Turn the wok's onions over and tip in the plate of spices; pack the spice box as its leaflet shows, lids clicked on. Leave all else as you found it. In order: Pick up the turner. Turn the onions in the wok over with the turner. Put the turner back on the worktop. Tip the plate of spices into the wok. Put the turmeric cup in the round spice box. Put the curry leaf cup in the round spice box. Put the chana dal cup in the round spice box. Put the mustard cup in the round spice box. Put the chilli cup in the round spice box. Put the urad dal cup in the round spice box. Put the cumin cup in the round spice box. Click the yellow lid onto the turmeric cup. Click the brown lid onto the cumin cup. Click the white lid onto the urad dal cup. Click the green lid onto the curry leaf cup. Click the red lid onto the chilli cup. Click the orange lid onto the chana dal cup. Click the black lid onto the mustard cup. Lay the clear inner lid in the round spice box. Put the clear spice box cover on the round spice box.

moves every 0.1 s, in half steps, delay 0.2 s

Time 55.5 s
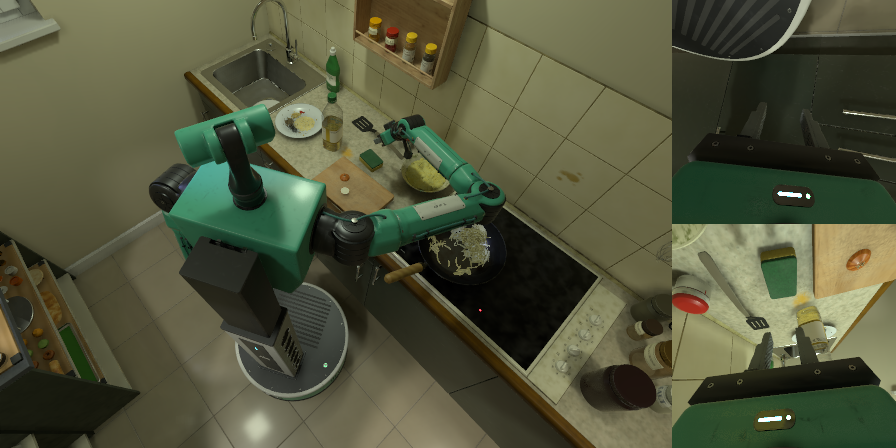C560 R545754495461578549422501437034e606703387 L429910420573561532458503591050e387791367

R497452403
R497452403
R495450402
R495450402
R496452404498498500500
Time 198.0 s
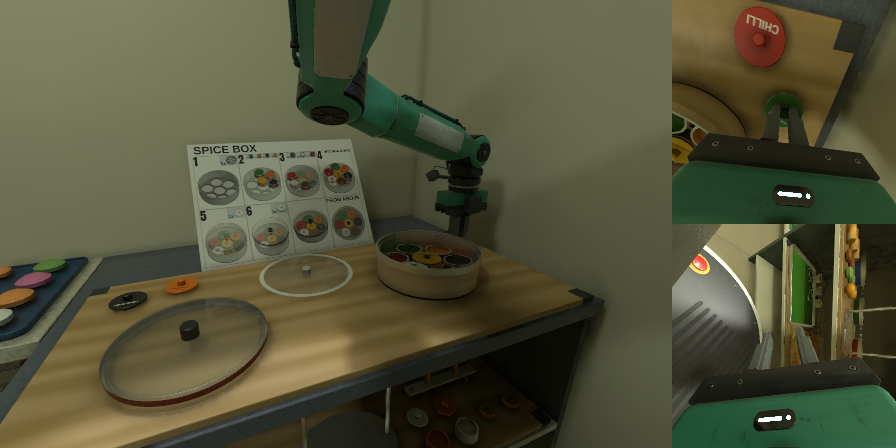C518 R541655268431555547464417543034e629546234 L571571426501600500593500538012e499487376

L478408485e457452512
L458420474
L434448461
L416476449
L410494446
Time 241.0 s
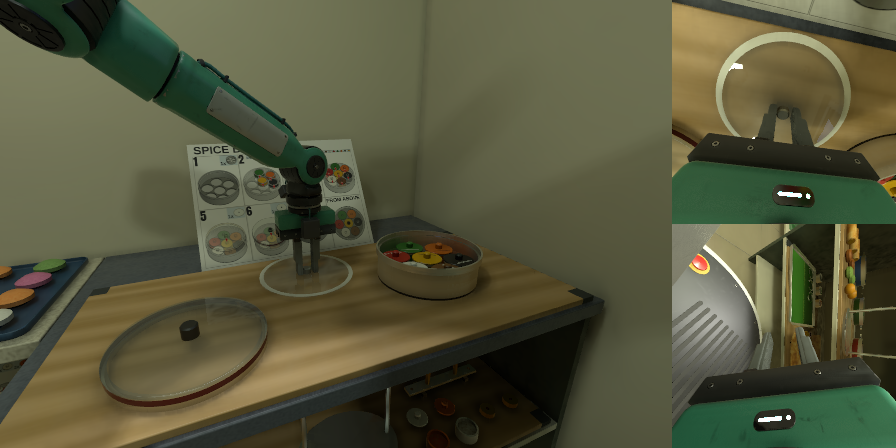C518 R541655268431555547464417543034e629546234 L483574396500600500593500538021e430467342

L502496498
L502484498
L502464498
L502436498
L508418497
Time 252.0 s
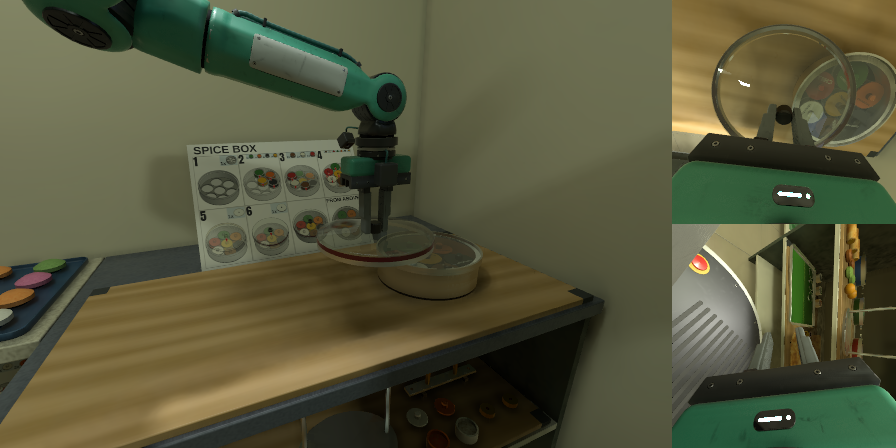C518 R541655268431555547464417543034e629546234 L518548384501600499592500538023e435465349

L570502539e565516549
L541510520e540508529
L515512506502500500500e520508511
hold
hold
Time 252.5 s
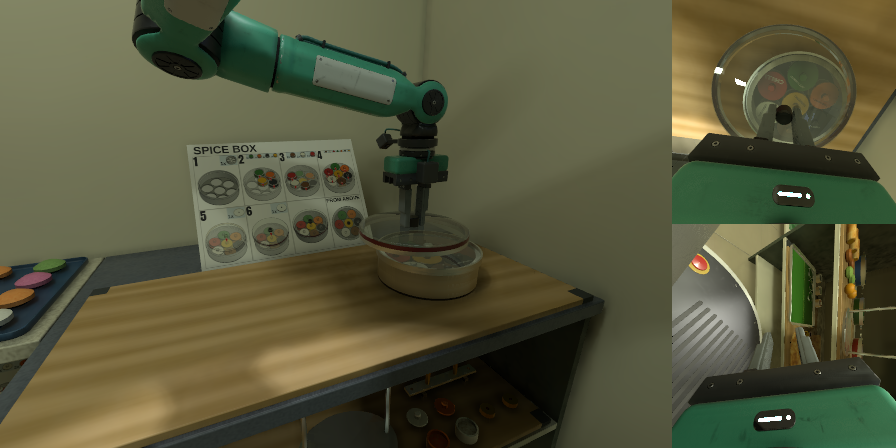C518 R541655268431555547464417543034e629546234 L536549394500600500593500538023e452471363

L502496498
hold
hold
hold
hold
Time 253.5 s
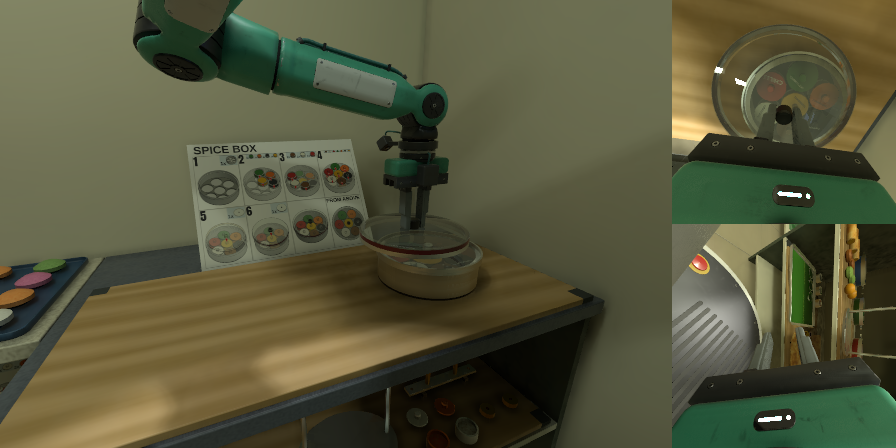C518 R541655268431555547464417543034e629546234 L536550395501600500592499538023e452472363

L535514493
L523518495
L507520495
L499520496
L500516498
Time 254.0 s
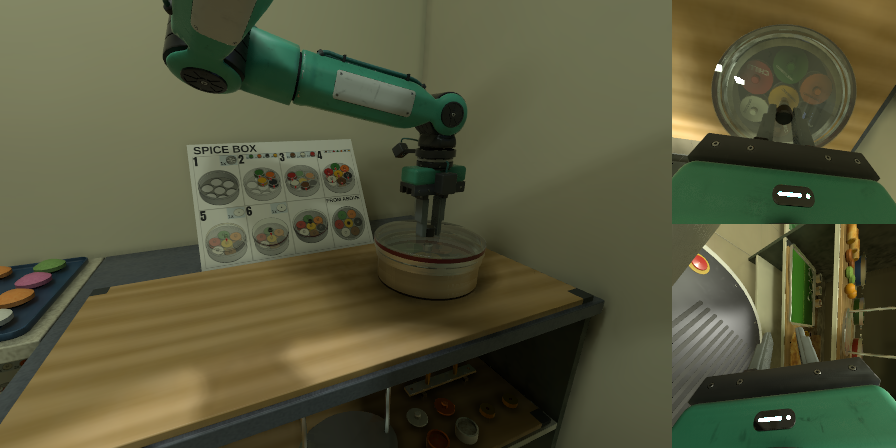C518 R541655268431555547464417543034e629547234 L543555393500600500592500538023e459476366

L502508498
hold
hold
hold
L500504498500500500527
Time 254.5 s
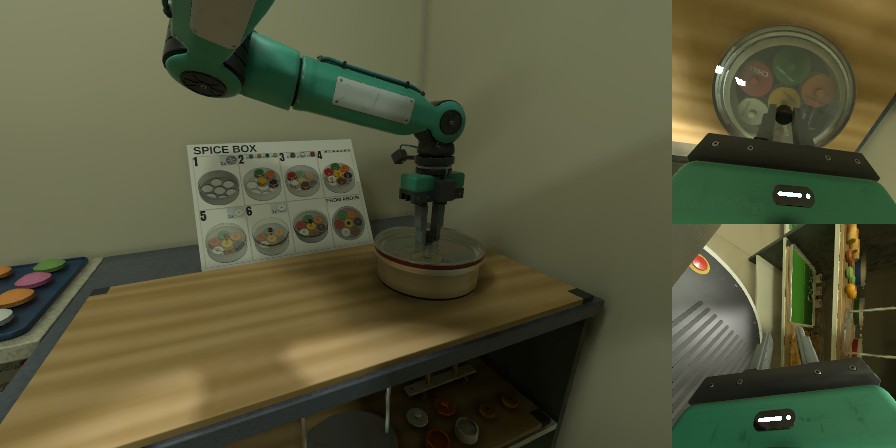C518 R541655268431555547464417543034e629546234 L543557393500600500592500538023e459477366

hold
L502504500
hold
L502496500
L502484500
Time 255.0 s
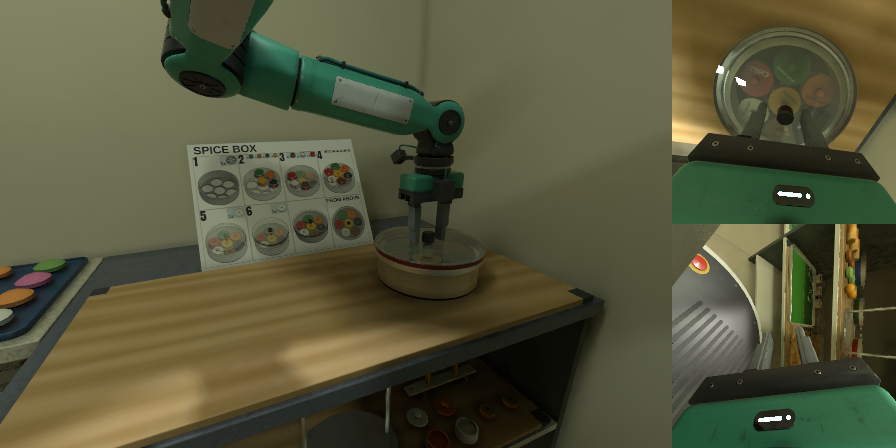C518 R541655268431555547464417543034e629546234 L543557393500600500593500538050e459477366

L502456498
L501424496
L499408496e489460506
L500404498e493458507
L502418498e495468505
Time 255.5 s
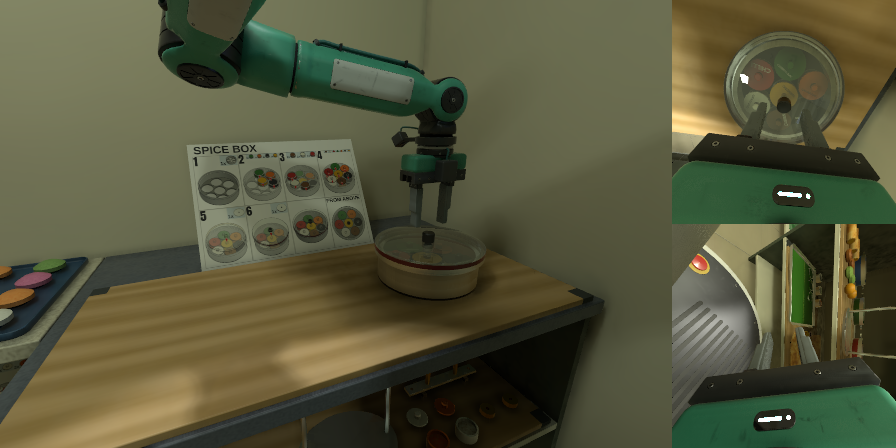C518 R541655268431555547464417543034e629547234 L543546393500600500592500538050e457474366

L502444498e499478504
L500468498
hold
hold
hold
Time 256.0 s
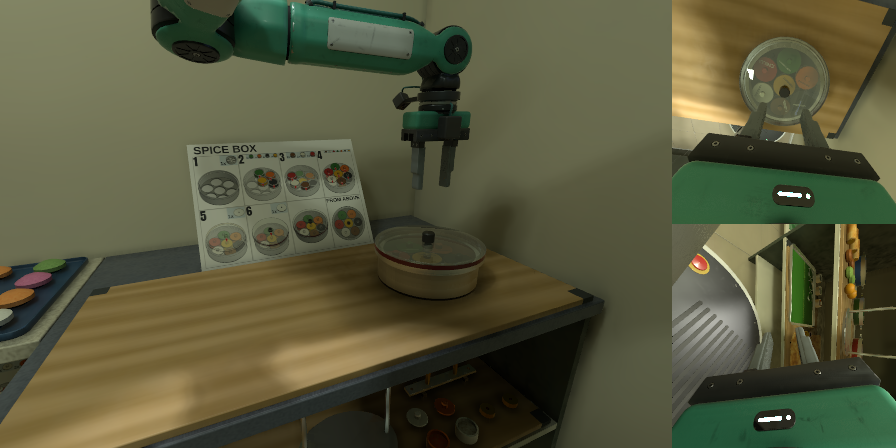C518 R541655268431555547464417543034e629546234 L543530393500600500593500538050e455466367

hold
hold
hold
hold
hold
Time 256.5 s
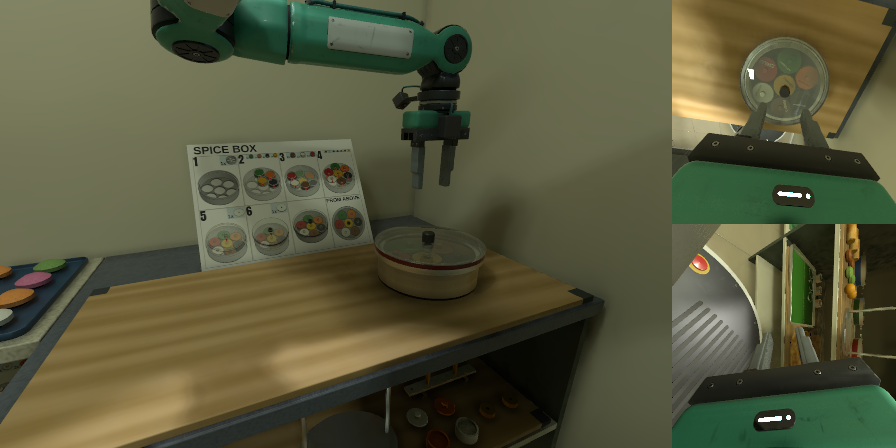C518 R541655268431555547464417543034e629546234 L543530393500600500593500538050e455466367

hold
hold
hold
hold
hold
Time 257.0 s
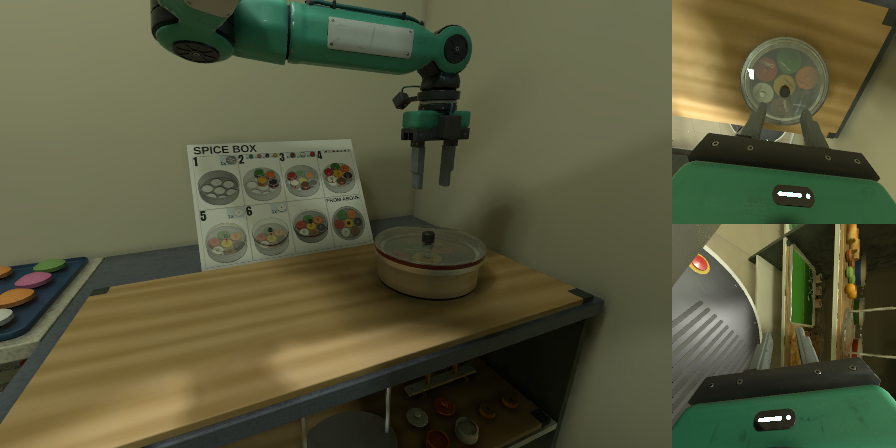C518 R541655268431555547464417543034e629546234 L543530393500600500593500538050e455466367

hold
hold
hold
hold
hold
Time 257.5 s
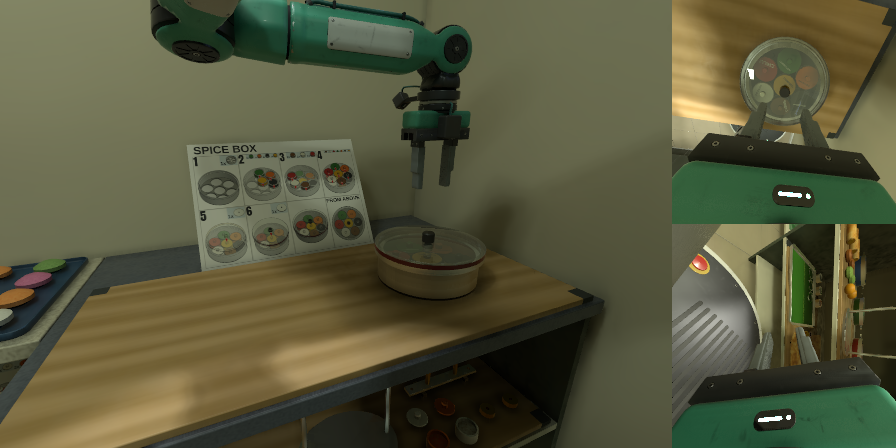C518 R541655268431555547464417543034e629546234 L543530393500600500593500538050e455466367

done
